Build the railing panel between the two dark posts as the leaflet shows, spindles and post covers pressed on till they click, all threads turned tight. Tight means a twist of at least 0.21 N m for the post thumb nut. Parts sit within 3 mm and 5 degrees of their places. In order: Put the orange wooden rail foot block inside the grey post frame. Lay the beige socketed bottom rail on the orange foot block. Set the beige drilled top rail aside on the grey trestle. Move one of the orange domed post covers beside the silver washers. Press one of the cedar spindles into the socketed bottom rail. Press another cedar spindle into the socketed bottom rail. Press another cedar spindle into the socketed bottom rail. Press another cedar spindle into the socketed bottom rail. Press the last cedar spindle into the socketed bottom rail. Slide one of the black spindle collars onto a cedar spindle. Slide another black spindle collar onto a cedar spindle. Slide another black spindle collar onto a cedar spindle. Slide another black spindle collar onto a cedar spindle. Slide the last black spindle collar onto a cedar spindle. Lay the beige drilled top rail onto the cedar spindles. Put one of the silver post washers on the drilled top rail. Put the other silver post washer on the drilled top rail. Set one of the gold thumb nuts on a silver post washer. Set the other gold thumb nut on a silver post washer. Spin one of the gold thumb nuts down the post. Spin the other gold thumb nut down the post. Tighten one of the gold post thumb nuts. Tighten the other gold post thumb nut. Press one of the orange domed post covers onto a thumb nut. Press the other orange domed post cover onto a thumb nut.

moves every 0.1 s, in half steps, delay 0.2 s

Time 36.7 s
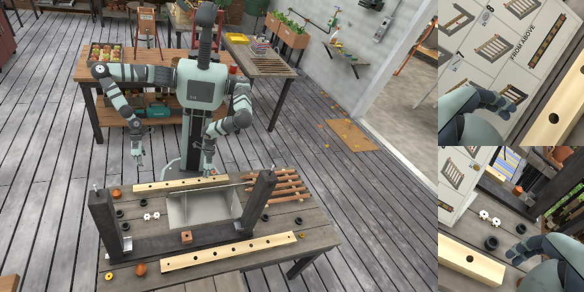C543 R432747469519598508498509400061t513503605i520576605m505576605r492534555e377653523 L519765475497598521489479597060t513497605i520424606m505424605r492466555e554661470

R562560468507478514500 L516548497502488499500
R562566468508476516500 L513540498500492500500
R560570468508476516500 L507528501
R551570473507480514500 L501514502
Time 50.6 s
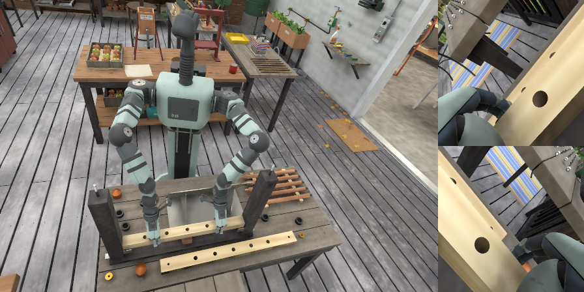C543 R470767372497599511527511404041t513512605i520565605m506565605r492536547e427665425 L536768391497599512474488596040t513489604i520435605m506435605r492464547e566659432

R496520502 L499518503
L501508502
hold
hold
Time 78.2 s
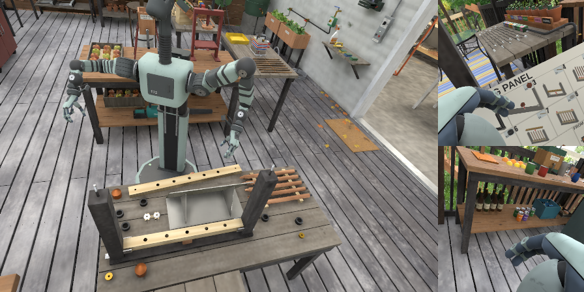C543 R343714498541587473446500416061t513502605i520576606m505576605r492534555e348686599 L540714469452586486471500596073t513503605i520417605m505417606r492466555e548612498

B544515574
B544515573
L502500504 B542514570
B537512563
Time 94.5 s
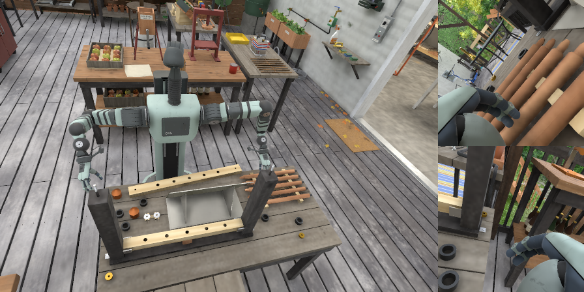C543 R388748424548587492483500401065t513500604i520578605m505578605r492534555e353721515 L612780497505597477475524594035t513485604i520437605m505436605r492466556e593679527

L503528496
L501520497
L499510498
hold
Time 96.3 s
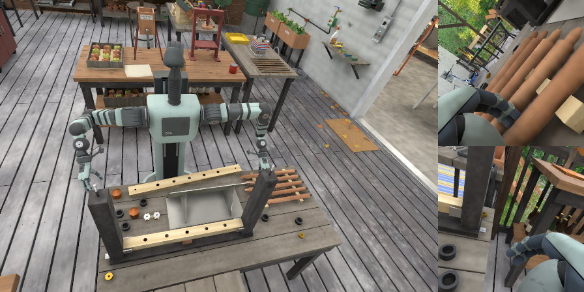C543 R388748424548587492483500401065t513500604i520578605m505578605r492534555e353721515 L613786496505597476475524594033t513484604i520438605m505438605r492466556e594685530

Lt500499500i500500499m500501500
Lt501489497i499504499m500505498r500500499
Lt502478493i499509497m500510496r500500497
Lt503472489i498513496m500513494
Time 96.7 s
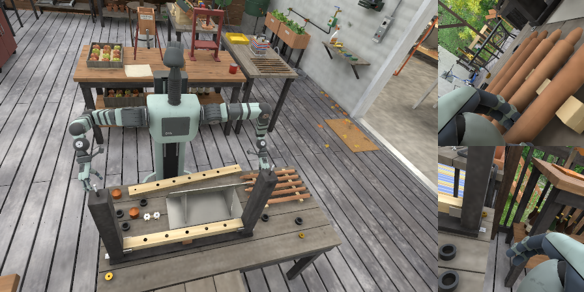C543 R388748424548587492483500401065t513500604i520578605m505578605r492534555e353721515 L613786496505597476475524594023t513480605i520443605m505444606r492466556e594685530

hold
Lt503473489i498514495m499514494r500500498
Lr500500498
Lr500500498
L500496500r500500498
L500488500
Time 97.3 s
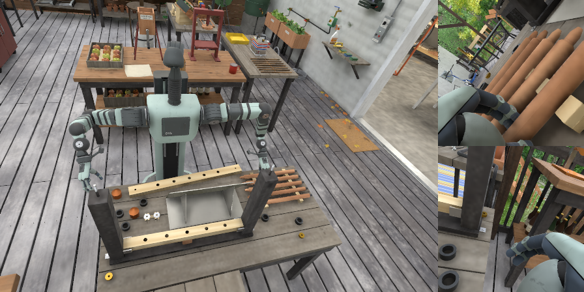C543 R388748424548587492483500401065t513500604i520578605m505578605r492534555e353721515 L613786496505597476475524594020t513477604i520444605m506444605r492466551e594685530

L500476500r500500498
L498456496
L497436488501500502500
L494422474504502507500r500499499e485424460
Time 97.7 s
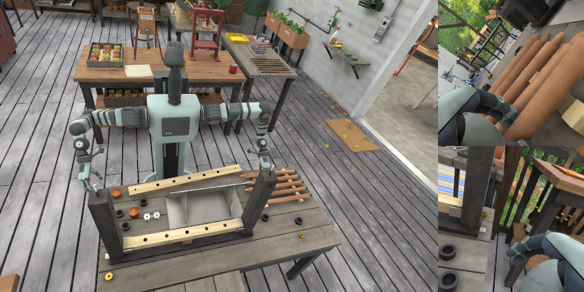C543 R388748424548587492483499401065t513500604i520578605m505578605r492534555e353721515 L613784496505597476475524594020t513477604i520444605m506444605r492466550e594683529

L489414459506504513500
L484412439508506516500
L479414426511508519500
L475412421512508521500t502473489i499514496m499514494r500499499
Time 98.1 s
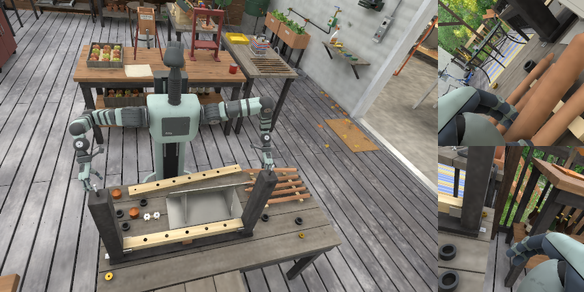C543 R388748424548587492483499401065t513500604i520578605m505578605r492534555e353721515 L611767489498598479476519595020t513477604i520444605m505444605r492465548e591669521

L470410421512508521500
L469408424512508521500
L467406427512508521500
L462404432512508521500
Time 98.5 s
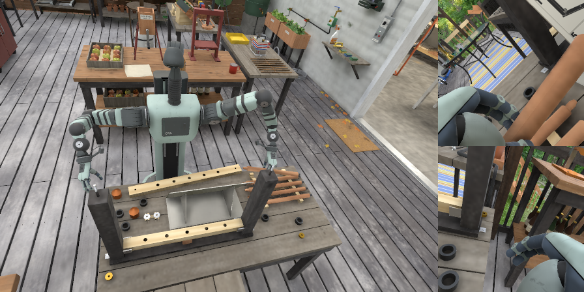C543 R388748423548587492483500401065t513500604i520578605m505578605r492534555e353721515 L606751475485598488479509597020t513477604i520444605m505444605r492465547e581651507

L460404435511508519500
L459402438511506519500
L455402440513504518500
L451404441511504517500
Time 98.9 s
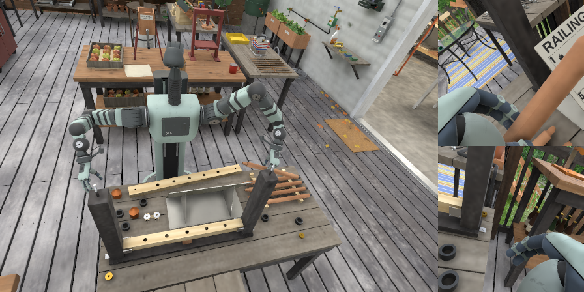C543 R388748423548587492483500401065t513500604i520578605m505578605r492534555e353721515 L598732461470595499484497599020t513477604i521444605m505444605r492464547e568639500

L450406442510504515500
L449408445510502515500
L446408444509500518500
L441412442506498517500
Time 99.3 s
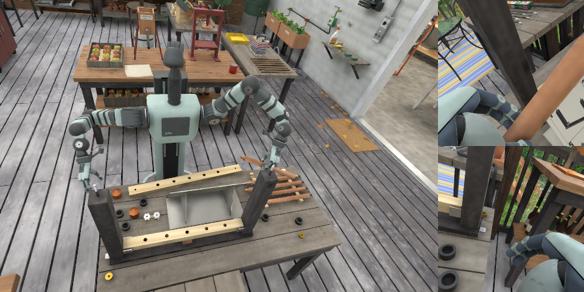C543 R388748423548587492483500401065t513500604i520578605m505578605r492534555e353721515 L587709447458590509489485598020t513477604i521445605m505444605r492464547e558632500

L438416441506496517500
L434420441505494515500
L431424440503494516500
L426428440502492517500
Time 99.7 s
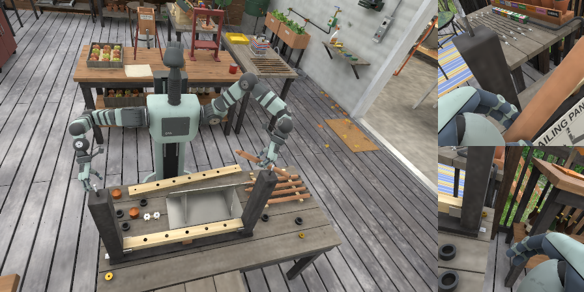C543 R388748423548587492483500401065t513500604i520578605m505578605r492534555e353721515 L574691434447584514489478597020t513477604i521445605m505444605r492464547e555630502

L423434437498490519500
L419442435495486518500
L422452440494486516500
L449468463496492511500
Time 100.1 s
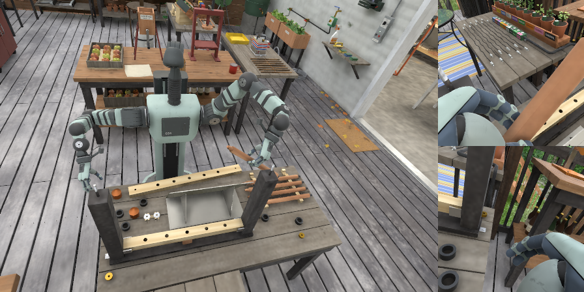C543 R388748423548587492483500401065t513500604i520578605m505578605r492534555e353721515 L557676421437577510486476596020t513477604i521445605m505444605r492464547e555630502

hold
hold
hold
hold
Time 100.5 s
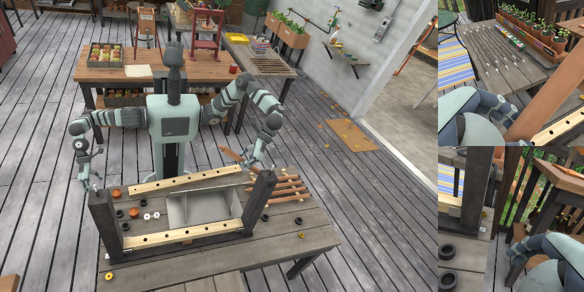C543 R388748423548587492483500401065t513500604i520578605m505578605r492534555e353721515 L548671414432573506483476596020t512477604i521445605m505444605r492464547e552629500

hold
hold
L502500504
hold
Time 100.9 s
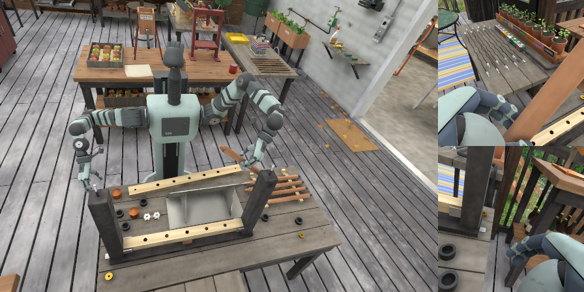C543 R388748423548587492483500401065t513500604i520578605m505578605r492534555e353721515 L549671414432573506483477596020t512477604i521445605m505444605r492464547e552629500

hold
hold
L464484475496492506500
L426470449492484515500
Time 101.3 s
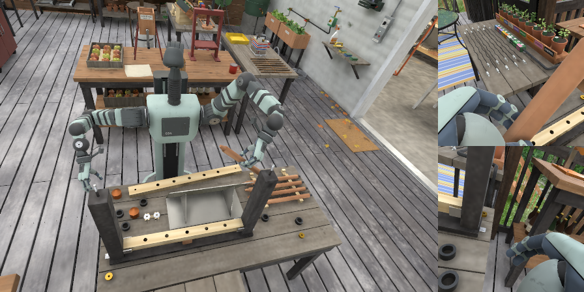C543 R388748423548587492483500401065t513500604i520578605m505578605r492534555e353721515 L549671414432573506483477596020t512477604i521445605m505444605r492464547e552629500

L404468435487482520500
L402476436484480521500
L403486438481478520500t504474489i497514495m499515493r499499500
L402492441477478522500
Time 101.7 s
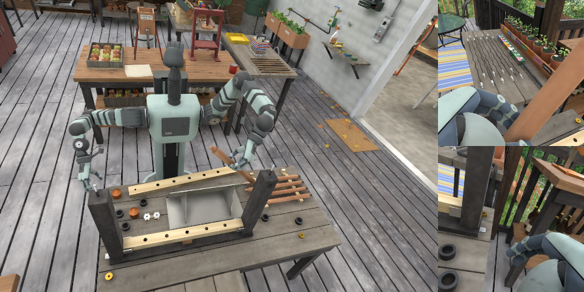C543 R388748423548587492483500401065t513500604i520578605m505578605r492534555e353721515 L536667405426567496476480595020t512477604i521445605m505444605r492464547e547627498

L400502444472478525500
L399514449468476527500e439496476
R501498502 L402526454465476528500e438502468
L403534461463478529500e443510456
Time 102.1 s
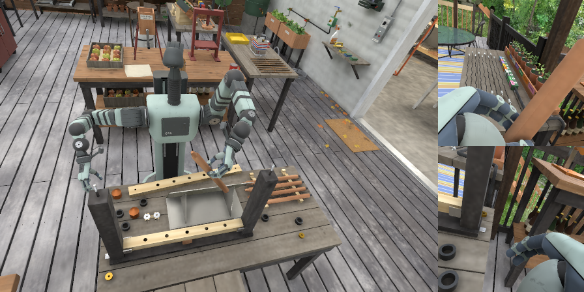C543 R388748423548587492483500401065t513500604i520578605m505578605r492534555e353721515 L512666389418549471462491592020t513477604i519444605m504445605r491464547e537625495

L407542470463480529500e447520446
L411550477463480529500e444530436
L417556485465482528500e461540430
L420554490469484524500e481550425
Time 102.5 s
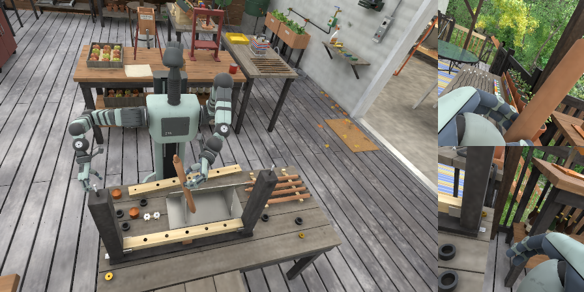C543 R388748423548587492483500401065t513500604i520578605m505578605r492534555e353721515 L492673380417522449449505586019t514477604i519444605m504445605r491464547e525627486

L425550497480484519500
L431542500489484514500
L434538501496482511500t502473490m500513495
L435536498502482508500
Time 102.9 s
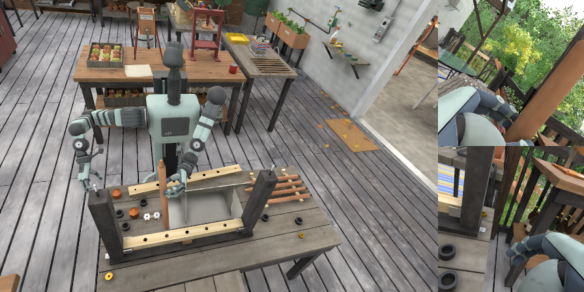C543 R388748423548587492483500401065t513500604i520578605m505578605r492534555e353721515 L475684378422499438438511578019t514477604i519444605m504445605r491464547e519636472

L437536493508480507500
L442536490513482505500e474580446
L459532484512486503500
L477528480510490502500
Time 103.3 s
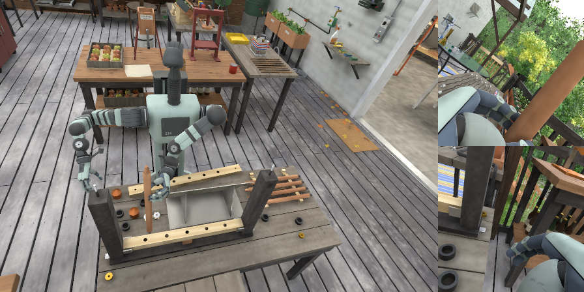C543 R388748423548587492483500401065t513500604i520578605m505578605r492534555e353721515 L461692376431497428428504569020t513477604i519445605m504445605r491464547e520652458

L493524481
L504520485
L505514491
L503508496t501473490m500513494
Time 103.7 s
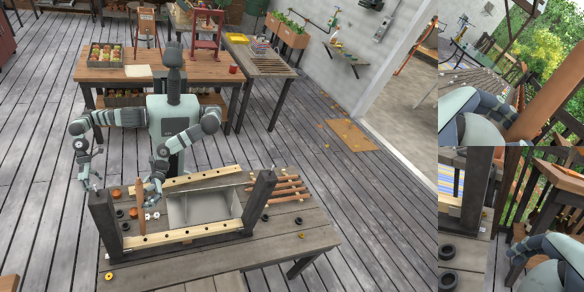C543 R388748423548587492483500401065t513500604i520578605m505578605r492534555e353721515 L456698372435500424424499565020t513477604i519445605m504445605r491464547e515661453

L501504502
L502500504
hold
hold
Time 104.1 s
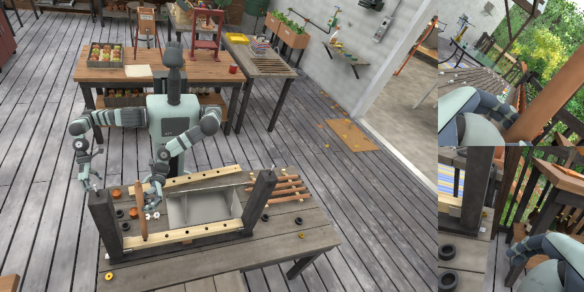C543 R388748423548587492483500401065t513500604i520578605m505578605r492534555e353721515 L457701371435500424424499565020t512478604i519445605m505445605r491464547e514662452

hold
hold
L502496504
hold
hold
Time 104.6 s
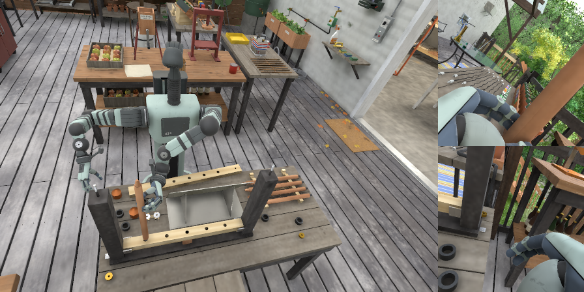C543 R388748423548587492483500401065t513500604i520578605m505578605r492534555e353721515 L457701371435500424424499565020t511478604i519445605m505445605r491464547e514662452

hold
Lt504472489i499513496
hold
L500500504
L498500505
L495500504
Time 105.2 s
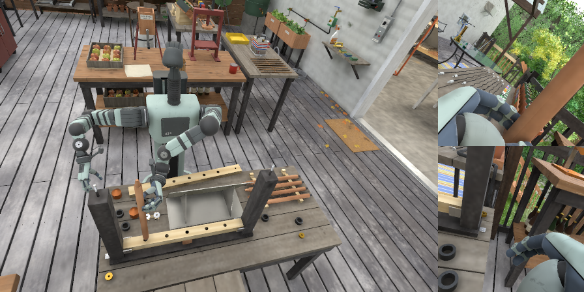C543 R388748423548587492483500401065t513500604i520578605m505578605r492534555e353721515 L457700371435500424424499565020t512478604i519445605m505445605r491464547e514662452

L497500504
L498502505
L500506504
L500508504
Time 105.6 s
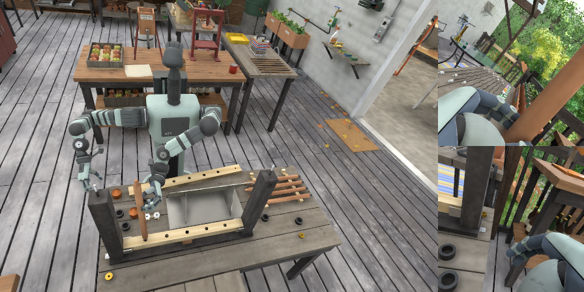C543 R388748423548587492483500401065t513500604i520578605m505578605r492534555e353721515 L456701371435500424424499565020t512478604i519445605m505445605r491464547e514663452

L502510504e502512495
L502510504e505514493
L503510501e505514493
L503510501e502512495
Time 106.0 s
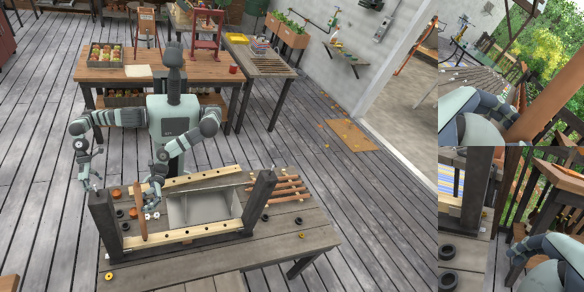C543 R388748423548587492483500401065t513500604i520578605m505578605r492534555e353721515 L456703372435500424424499565020t512478604i520445605m505445605r491464547e514664451

L503508501
L503510501
L503510501501500502500
L504510503
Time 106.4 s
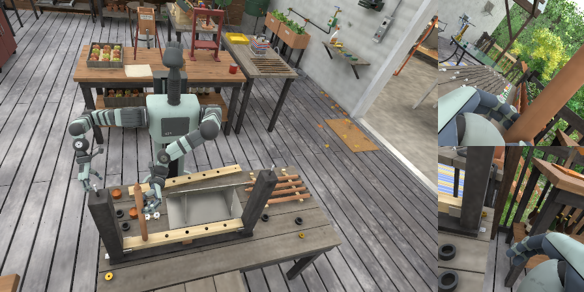C543 R388748423548587492483500401065t513500604i520578605m505578605r492534555e353721515 L456705371435500424424499565020t512478604i520445605m505445605r491464547e515666450

L505508502
L504508500503500501500
L503506501
L503502501
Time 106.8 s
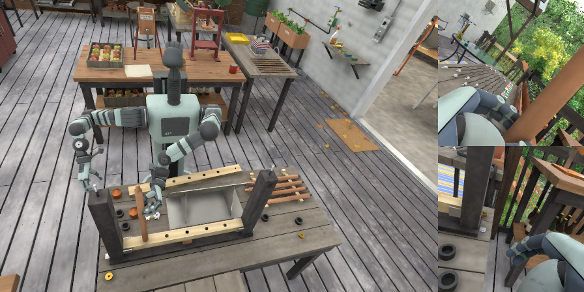C543 R388748423548587492483500401065t513500604i520578605m505578605r492534555e353721515 L456708371435500424424498565020t512478604i520445605m505445605r491464547e515668450

hold
L501502502
hold
Lt504470487i498514495m499515493
L502506504t504469487i498515495
L502512504
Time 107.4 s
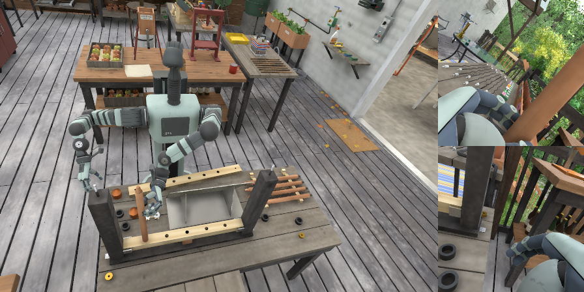C543 R388748423548587492483500401065t513500604i520578605m505578605r492534555e353721515 L456708370435501424424498565020t512478604i520445605m505445605r491464547e515668450

L500516504
L499518503
L499520503
L499520503e502514495
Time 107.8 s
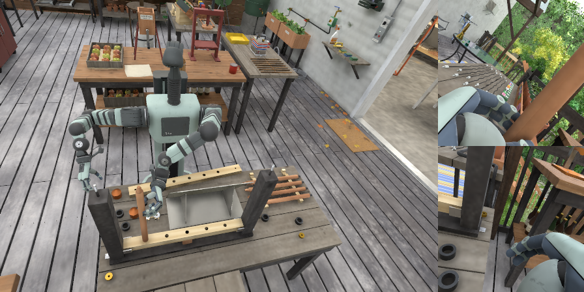C543 R388748424548587492483500401065t513500604i520578605m505578605r492534555e353721515 L457709371435500424424498565019t514477604i520445605m504445605r491464547e514668449

Le504514494
hold
Lt498470487
hold
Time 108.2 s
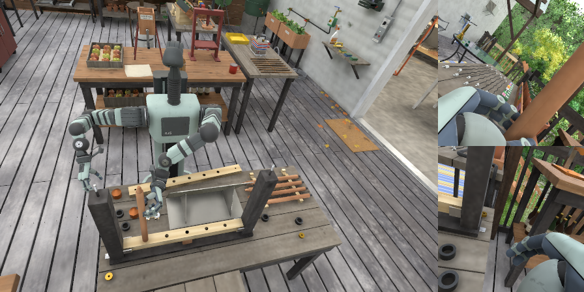C543 R388748424548587492483499401065t513500604i520578605m505578605r492534555e353721515 L457710371435499424424498565019t516477604i520445605m504445605r491464547e515670449

L499516503t499463481i497519492m500519490
L499520503t500462480i497520492m500520490
L499522503t499461479
L499522503t502461479i497521492
L502522504
hold
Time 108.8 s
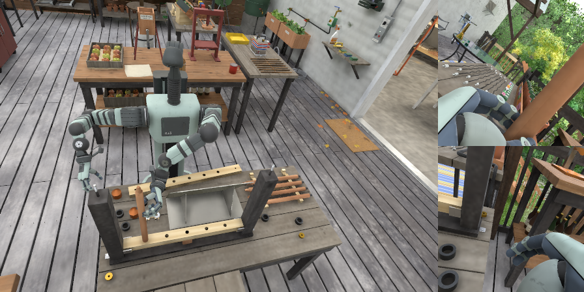C543 R388748424548587491483499401065t513500604i520578605m505578605r492534555e353721515 L456710370435499424424498565019t517477604i520445605m506445605r491464547e515670449

hold
L502518504t500467485i498517494m499516493
L502516504t499487496i500507498m499507498
L502514504t500501500i500499500m499500500
L503510505m499500500
L504502507t498500500i499499500m500499500
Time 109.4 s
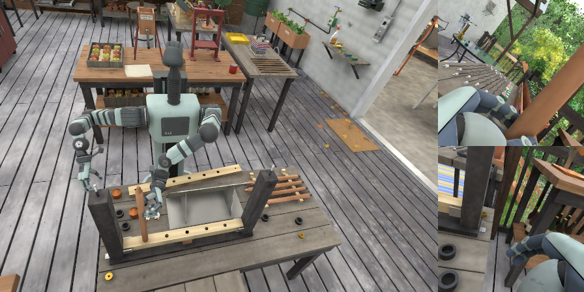C543 R388748424548587491483499401065t513500604i520578605m505578605r492534555e353721515 L456710371435499424424499565019t518477604i519445605m507445605r491464547e515670449

L507494510t499500500
L514490520498500501500t499501499i500498499m500498499
L527490532t498505500i500493500m500494499r500501502
L547492551499500498500t496507500i501493500m500493500r500501504
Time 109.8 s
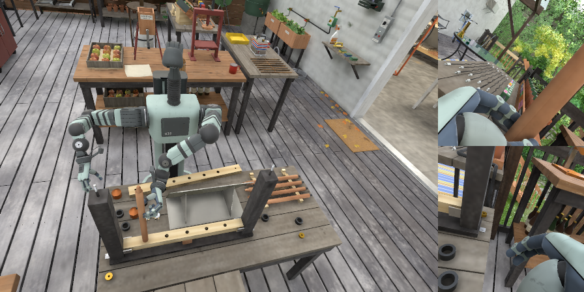C543 R388748423548587492483500401065t513500604i520578605m505578605r492534555e353721515 L457712371435501424424497565024t518480605i519443606m506443606r491464547e516670449

L566494566505500496500t496505500i501495500r500501504
L582492573514502491500t497502500m499498500r500501505
L596490573522504487500t498500500r501501504e612486528
L606488566529506482500r501501504e612456552
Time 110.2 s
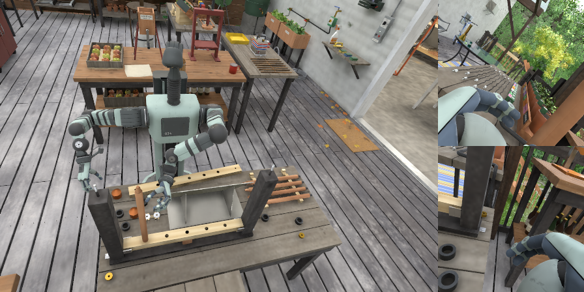C543 R388748423548587492483500401065t513500604i520578605m505578605r492534555e353721515 L466710381435503424424498565036t515485604i520437605m506437605r491465550e528670449

L611488559530506479500e619442575
L616492555530508479500e631456596
L618496554529508482500e637484611
L618500554526510481500e628510620
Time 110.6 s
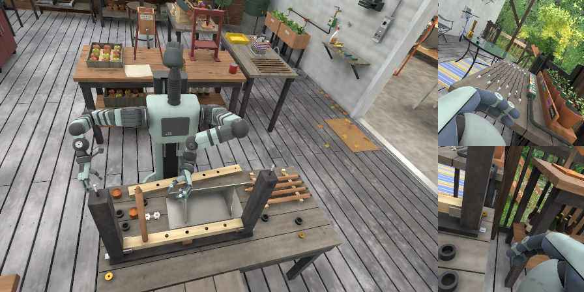C543 R388748423548587492484500401065t513500604i520578605m505578605r492534555e353721515 L487709394434524429426495567036t513485604i520436605m505436605r492466555e552663459

L617502552523510482500e613528627
L615504553518510482500e597542631
L614506556515510481500e579556631
L612508561515510481500
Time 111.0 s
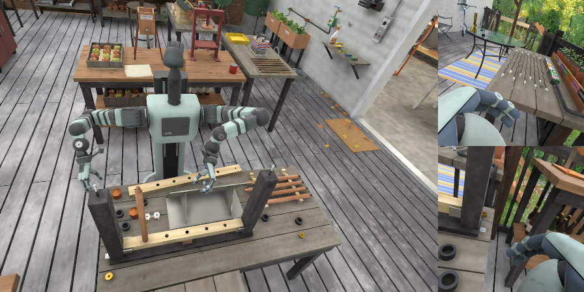C543 R388748423548587492483500401065t513500604i520578605m505578605r492534555e353721515 L511710405434546440430492571036t513485604i520436605m505436605r492466555e579663484

L611510564514510482500
L608512566512510483500
L607516568509508482500
L604518572508508480500
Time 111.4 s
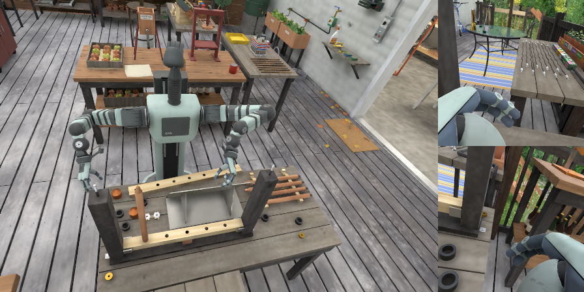C543 R388748423548587492484500401065t513500604i520578605m505578605r492534555e353721515 L535712418437560450434493575036t513485604i520436605m505436605r492466555e593675511

L600522573508510480500
L599524574508510480500
L599528574506510479500
L594532574505510478500
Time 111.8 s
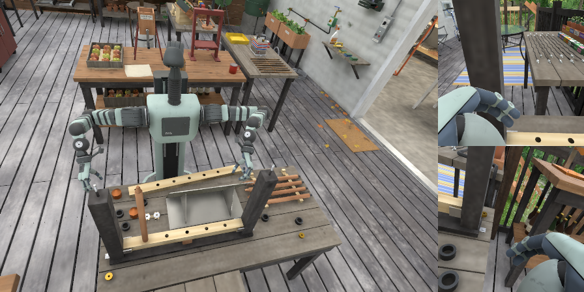C543 R388748423548587492483500401065t513500604i520578605m505578605r492534555e353721515 L557715432443570458439497579036t513485604i520436605m505436605r492466555e594693534

L592538575505510478500
L587546573506510475500
L582554573505512473500e466528554
L578560573504512471500e463514560
